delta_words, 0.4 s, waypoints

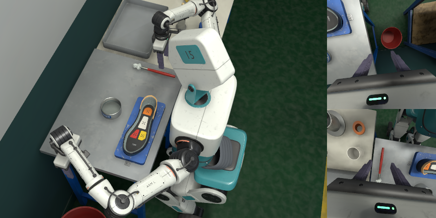R 38 1418 1138, 8 100 -3, -30 -1 -95, 70. L -317 1402 581, 0 100 0, -30 0 -95, 70. Base. Camera 1530, 2 85 52, 100 -3 0

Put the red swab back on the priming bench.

R up 22 tipaway 0 L right 0 B500500500
